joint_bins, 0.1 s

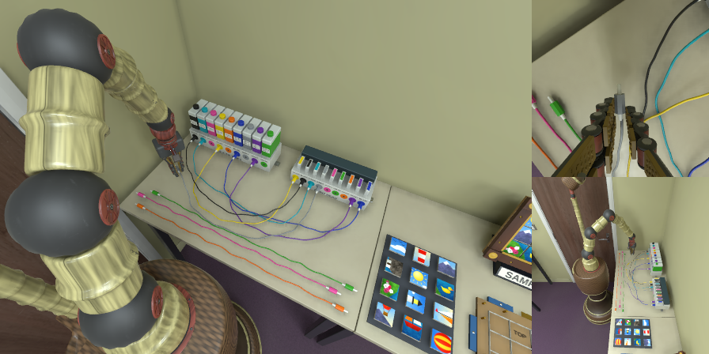R joints -34 19 33 96 7 27 -32, 485 321 902, 4 9 -100, 87 -50 -1, 13. Torso joints 264. Base. Camera 60 -254 1708, 54 25 -80, 44 -90 2

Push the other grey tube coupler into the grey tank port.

133 129 127 127 126 129 139 0 128 128 128 128
